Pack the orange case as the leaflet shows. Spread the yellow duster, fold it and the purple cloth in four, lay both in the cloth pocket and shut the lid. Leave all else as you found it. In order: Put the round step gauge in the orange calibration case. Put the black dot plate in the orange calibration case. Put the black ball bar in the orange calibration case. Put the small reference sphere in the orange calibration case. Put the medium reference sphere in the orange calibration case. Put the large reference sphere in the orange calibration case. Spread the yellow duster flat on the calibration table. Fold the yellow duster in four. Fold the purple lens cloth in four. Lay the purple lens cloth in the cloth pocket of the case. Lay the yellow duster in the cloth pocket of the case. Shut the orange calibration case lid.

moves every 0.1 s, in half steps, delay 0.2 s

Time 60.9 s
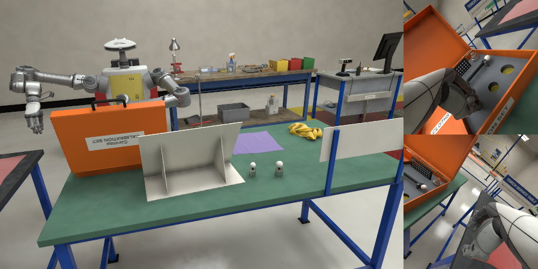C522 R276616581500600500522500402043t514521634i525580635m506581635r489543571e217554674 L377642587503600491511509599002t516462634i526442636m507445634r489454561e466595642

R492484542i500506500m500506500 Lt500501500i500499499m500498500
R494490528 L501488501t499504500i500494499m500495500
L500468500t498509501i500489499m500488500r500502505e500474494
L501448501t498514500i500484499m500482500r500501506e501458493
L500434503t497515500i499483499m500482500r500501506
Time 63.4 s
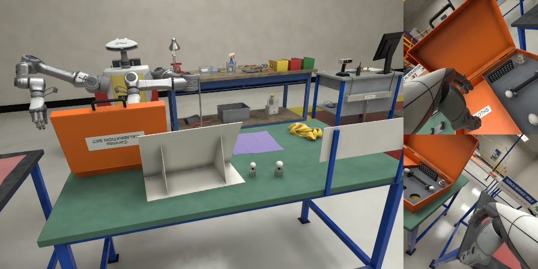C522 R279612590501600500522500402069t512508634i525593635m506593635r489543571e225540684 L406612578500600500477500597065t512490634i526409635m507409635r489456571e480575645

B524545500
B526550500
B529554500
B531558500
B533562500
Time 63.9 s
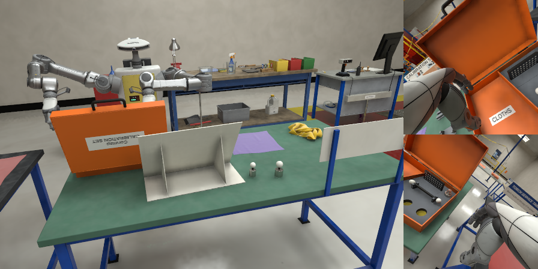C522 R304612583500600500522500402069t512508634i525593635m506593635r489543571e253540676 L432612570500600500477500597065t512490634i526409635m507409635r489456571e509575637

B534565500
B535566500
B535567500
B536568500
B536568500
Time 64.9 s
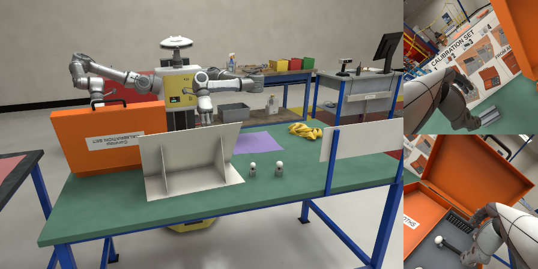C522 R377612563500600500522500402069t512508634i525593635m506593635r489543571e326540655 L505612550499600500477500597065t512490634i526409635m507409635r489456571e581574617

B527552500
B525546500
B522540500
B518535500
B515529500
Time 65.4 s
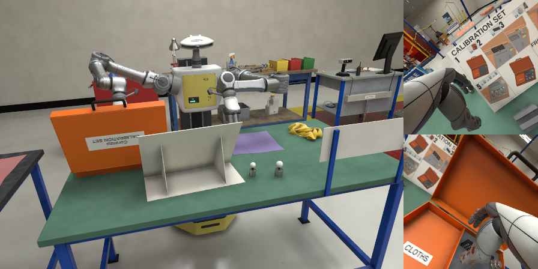C522 R406612555500600500522500402069t512508634i525593635m506593635r489543571e353540648 L534612542499600500477500597065t512490634i526409635m507409635r489456571e608574609

B512522500
B508515500
hold
hold
hold
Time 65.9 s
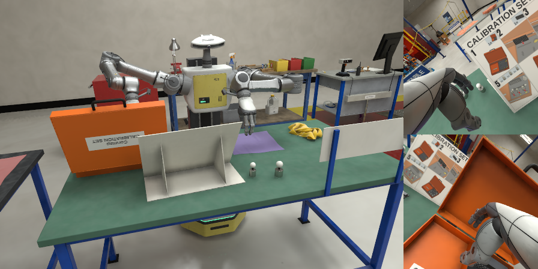C522 R419612551500600500522500402069t512508634i525593635m506593635r489543571e365539645 L547612538499600500477500597065t512490634i526409635m507409635r489456571e620574606

hold
hold
hold
R503496503
hold
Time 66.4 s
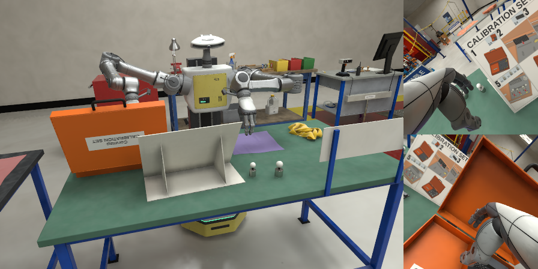C522 R418612551500600500522500402069t512508634i525593635m506593635r489543571e364540645 L546612538500600500477500597065t512490634i526409635m507409635r489456571e619574606

hold
hold
hold
L506504483
L508510460
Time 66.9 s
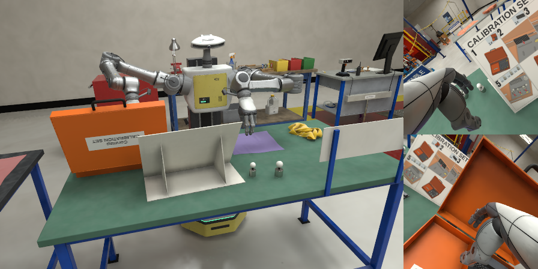C522 R419612551500600500522500402069t512508634i525593635m506593635r489543571e364540645 L546612538500600500477500597065t512490634i526409635m507409635r489456571e619574606

L511518435
L512524419
L514528409
L515532408499498499500e455512475
L514544421
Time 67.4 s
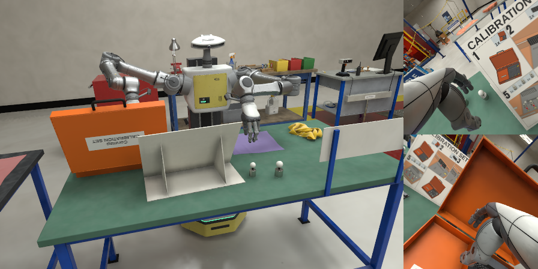C522 R419612551500600500522500402069t512508634i525593635m506593635r489543571e364540645 L548617521500600501478499597064t512489634i526409635m507409635r489456571e613578602

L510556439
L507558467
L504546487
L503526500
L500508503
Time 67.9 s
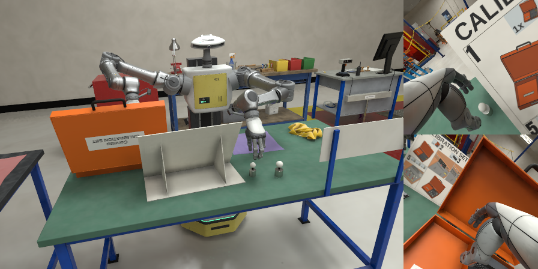C522 R419612551500600500522500402069t512508634i525593635m506593635r489543571e364540645 L551629508500600501477499597064t512489634i526409635m507409635r489456571e606584599

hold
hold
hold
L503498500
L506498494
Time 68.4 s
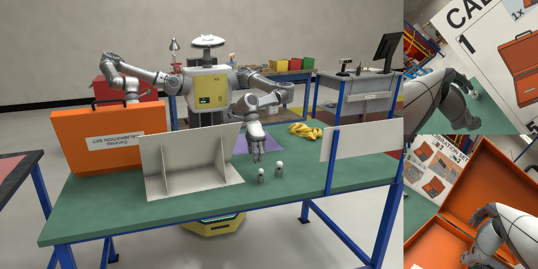C522 R419612551500600500522500402069t512508634i525593635m506593635r489543571e364540645 L550631508500600500477500597064t512489634i526409635m507409635r489456571e606585599

L507498487
L507500484499500501500
L507498484
L506498491
hold
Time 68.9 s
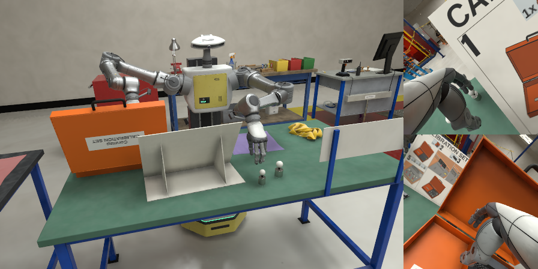C522 R419612551500600500522500402069t512508634i525593635m506593635r489543571e364540645 L552631504500600500477500597064t512489634i526409635m507409635r489456571e605585598

hold
L504492496500506500500
L510488487500514500500
L514480477500524500500
L515476473500530500500
L517472469499534501500
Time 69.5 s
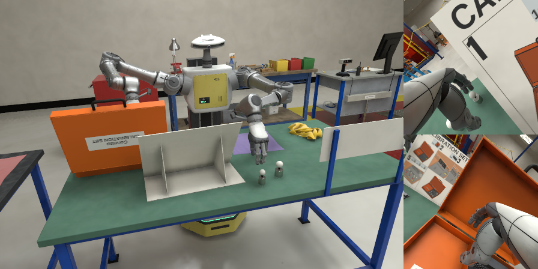C522 R419612551500600500522500402069t512508634i525593635m506593635r489543571e364540645 L553630502500600500483500599064t512489634i526409635m507409635r489456571e605584598

L517476469499536501500e491478494
L517490469499534501500
L515506473497528500500
L510526484500518500500
L506532494500508500500
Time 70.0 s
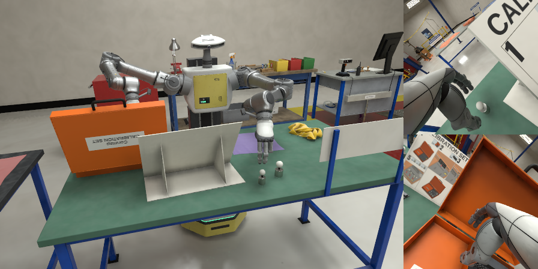C522 R419612551500600500522500402069t512508634i525593635m506593635r489543571e364540645 L556626493500600500513500599064t512489634i526409635m507409635r489456571e603580597

L501524501
hold
hold
hold
L501512504t501496500i500504500m500503500
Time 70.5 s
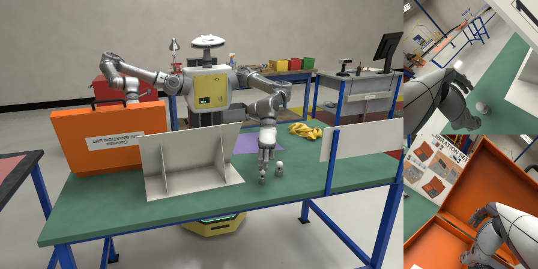C522 R419612551500600500522500402069t512508634i525593635m506593635r489543571e364539645 L557631491500600500519500598064t512489634i526409635m507409635r489456571e602583597

L500526506t501495500i500505500m500505500
L499536507t501495500i500505500m500505500
L500536506t501496500i500505500m500505500
L500532503t501496500i500505500m500505500
L500528503497500500500t501496500i500505500m500505500
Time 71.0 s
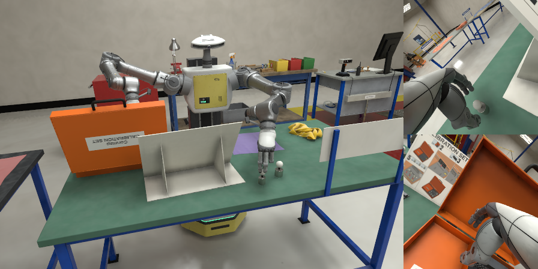C522 R419612551500600500522500402069t512508634i525593635m506593635r489543571e364540645 L557636492500600500519500598055t513485634i526414635m507413635r489456571e602586597

L501516504t501496500i500505500m500505500
Li500505500m500505500
Lt501497500i500505500m500505500
L500498503t501497500i500505500m500505500
Lt501496500i500505500m500505500
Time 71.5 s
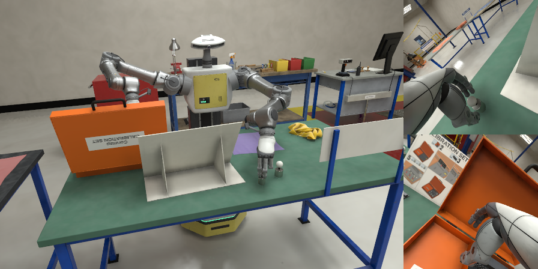C522 R419612551500600500522500402069t512508634i525593635m506593635r489543571e364540645 L557641492500600499519501598041t514479634i525422635m507421635r489456571e602589597

Li500505500m500505500
Lt501497500i500505500m500505500
Lt501497500i500505500m500505500
Lt501497500i500505500m500502500
Lt501496501i500505500m500499500
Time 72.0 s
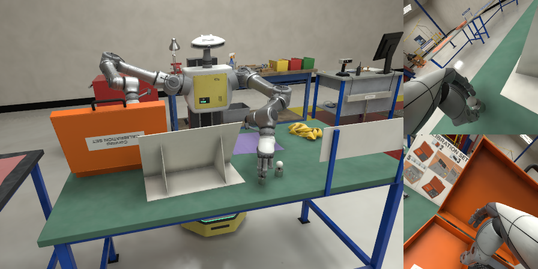C522 R419612551500600500522500402069t512508634i525593635m506593635r489543571e364540645 L557641492500600499519501598029t514475634i526430635m507429636r489456571e602589597

Li500505500
Lt501496500i500505500m500499500
Lt501494500i500500499
Lt501494500i500499500
R504498504 L503494503t501495500
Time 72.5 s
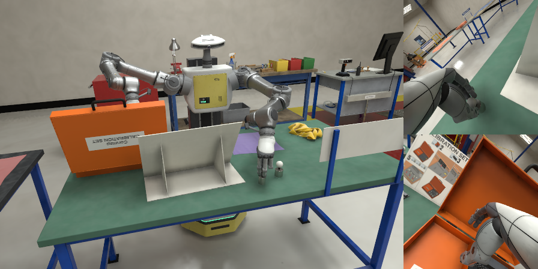C522 R419612551500600500522500402069t512508634i525593635m506593635r489543571e364540645 L557641492500600499519501598021t515470634i526436636m507429636r489456571e602589597

R525498508500498500500 L503476503i500502500m500502499
R552498513500496500500 L503454503t500493498i499506498m500506498r500500498
R582496517500494500500 L503434503t501487495i499507497m500508497r500500497
R600496521500492500500 L501424504t501484494i498508497m500509497r500500497e497454494
R613498522500492500500 L504408510t501486495i499506498r500500497
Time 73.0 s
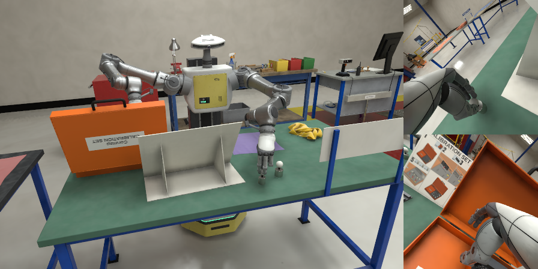C522 R425612553500600500523500403069t512508634i525593635m506593635r489543571e363545640 L557636492500600499519501598010t517462634i525438634m507432634r489456570e603585597

R615498524499492501500 L513402521500498500500t498508503i501497502m500498502r500500503
R617498524499492501500 L537426548501494501500t498508504i501499502m500499503
R619496525500490500500 L558462575501490501500t499506504i501500502m500500503
R622496525500490500500 L574488593501488501500t500500502i500503501m500503501e599496559
R619498525500492500500 L574498596503488500500t501496500i500505500m500505500e596496565
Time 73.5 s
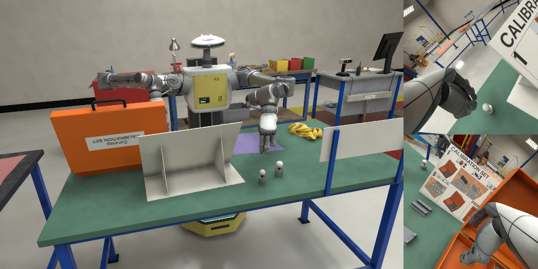C522 R453612558500600500530500405069t512508634i525593635m506593635r489543571e367569614 L561616498500600499516501599005t517459634i526440635m507436635r489456571e614575602

R617498524500492500500 L571500596503490500500t501495500m500505500e588496568
R615500524500490500500 L571502596503490500500t501496500m500505500e581498572
R617498524499490501500 L572500595503488500500t500495499i499503499m500502499
R617500527500490500500 L574502596503488500500t501487495i498508497m499506497r500500497
R617496524500492500500 L572500597503488500500t502481492i497510496m499508495
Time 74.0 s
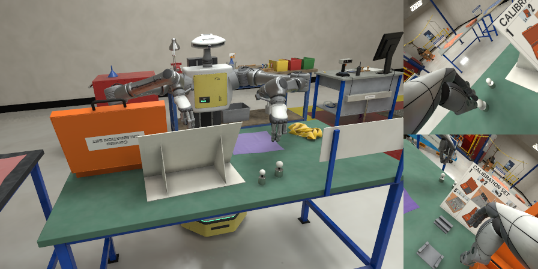C522 R483612564500600500537500407069t512508634i525593635m506593635r489543571e391580585 L579615522500600498506502600000t517456635i526444636m507443636r489456572e637574621

R615498524500492500500 L571502596503488500500t501487495i498508497m500505497r500500497
R615498524500492500500 L570500595501488501500t500498500i499503499m501499501r500500497
R615498524500490500500 L571502596503488500500t500499499r500500497
R615498524499490499500 L571500596503488500500m500499501r500500497e544474600
R613498525499492499500 L570500595503488500500i500503499r500499498e536468600
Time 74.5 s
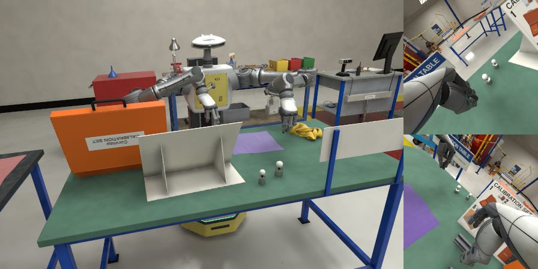C522 R513612570500600501544501410069t512508634i525593635m506593635r489543571e424580568 L597615545500600498495502600000t518453634i526444636m507445634r489456567e653572645

R613500525499492499500 L570500595503488500500
R610498519499492499500 L568500593501488501500
R606502498499492499500 L568502593501488501500i499502499
R599504471500494497500e578508501 L562500587503490500500r500500501
R576508435500496497500e548518503 L547498569503492500500
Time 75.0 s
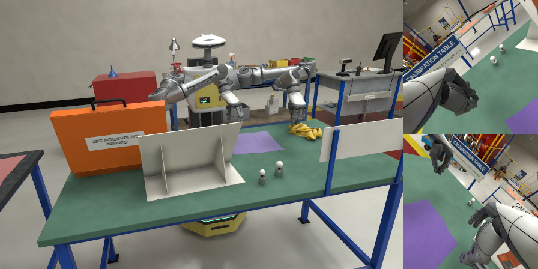C522 R543612575499600500551500414069t512508634i525593635m506593635r489543571e454579564 L615616569500600498484502599000t518454634i527444636m507445634r489455565e660563674

R552510405 L533498549503494500500
R538512388 L516498524
R536512387 L504498510
R538512388
R538510388e534512506
